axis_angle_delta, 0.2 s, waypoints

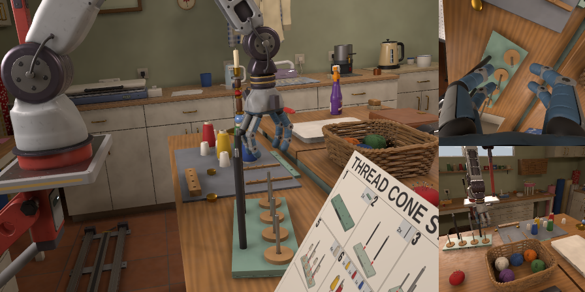R 713 0 173, 1 0 -100, 94 35 1, 60, tips 19 -38 147, 18 38 147, -18 38 147, -18 -39 146. Base. Camera 486 -947 458, 11 96 -27, 99 -14 -8

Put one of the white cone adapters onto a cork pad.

position: -0.1 1.1 5.7; rotation: -0.07 0.02 1.00 3.2; gripper: 6.0; thumb: 0.0 -0.1 0.0; index: 0.0 0.0 0.0; middle: 0.0 0.0 0.0; ring: 0.0 0.0 0.0
